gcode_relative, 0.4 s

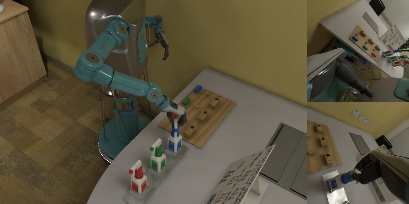R 367 -476 225, 0 0 -100, 100 8 0, 8, tips 15 36 124, 20 58 125, 5 60 125. L 190 133 183, -32 -92 -22, -80 14 58, 96, tips 15 12 123, 21 -106 124, 4 -106 125. Base. Camera 428 -1448 1281, -12 71 -69, 99 16 -1

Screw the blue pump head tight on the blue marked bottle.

T1 G91 G1 X1.8 Y-0.7 Z-0.2 A0.2 B0.3 C-29.9 S0.0
